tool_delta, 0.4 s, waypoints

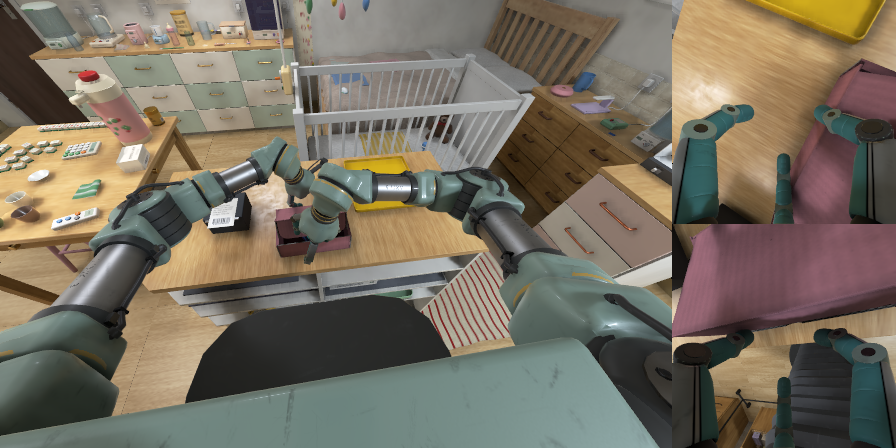R -67 516 324, -28 95 10, 77 29 -58, 76, tips 0 -46 146, 40 23 147, -40 23 147. L -83 552 527, 20 92 34, 89 -3 -46, 77, tips 0 47 147, 40 -23 147, -40 -23 146. Base. Camera 622, 0 80 60, 100 0 0

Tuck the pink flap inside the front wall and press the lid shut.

R511495492482511475502t500497500i500500500m500500500 L498500501500500500503t500502500i500500500m496500501 B500500500
